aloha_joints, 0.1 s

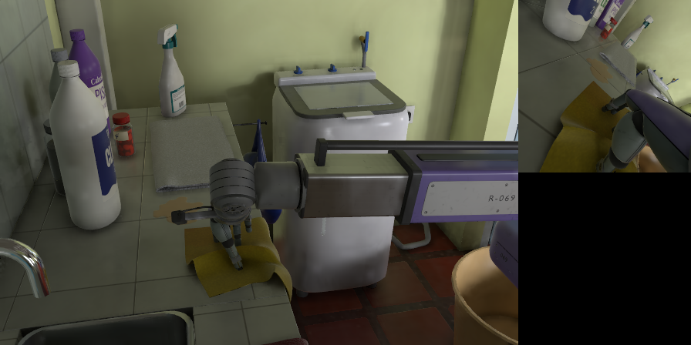R joints 2 95 137 -38 -94 84, 674 -128 13, -4 -1 -100, 2 -100 1, 81, tips -5 0 121, 24 91 123, 1 102 123, -13 62 121, -39 84 106. Torso joints 513. Camera 730 636 585, -14 -87 -47, -99 17 -1
[0.026, 1.650, 0.137, -0.656, -1.639, 1.466, 0.87, -0.005, 0.000, 0.121, 0.024, 0.091, 0.123, 0.001, 0.102, 0.123, -0.013, 0.062, 0.121, -0.039, 0.084, 0.106, 0.513]

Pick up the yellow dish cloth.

[0.029, 1.641, 0.136, -0.637, -1.627, 1.475, 0.46, 0.005, 0.027, 0.124, 0.023, 0.077, 0.124, 0.002, 0.090, 0.125, -0.012, 0.055, 0.119, -0.037, 0.079, 0.107, 0.513]
